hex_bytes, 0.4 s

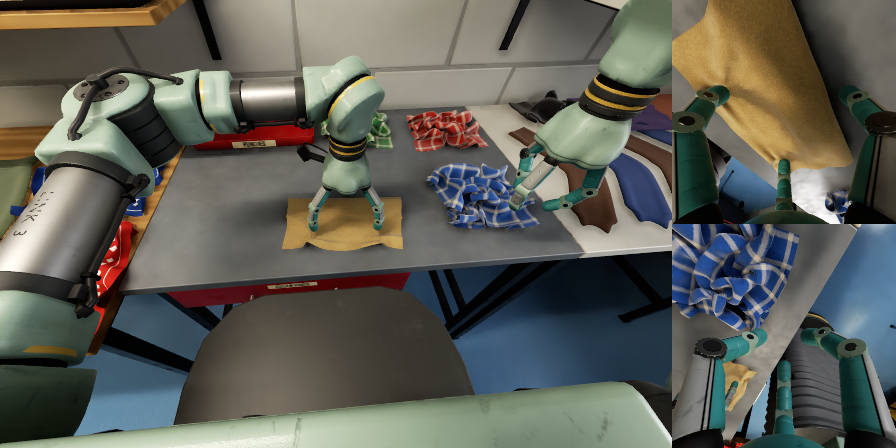R 323 299 295, 0 100 0, 1 0 -100, 44, tips 0 -30 146, 26 15 147, -26 15 147. L 18 398 350, 0 100 -1, -2 1 100, 132, tips 0 74 146, 64 -37 146, -64 -37 146. Base. Head -5 51. Camera 1208, 0 78 62, 100 0 0

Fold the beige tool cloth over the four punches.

800800800800800800B0380080080080080080080080080080380187D800800800138800800800800800800800800800800800800800800
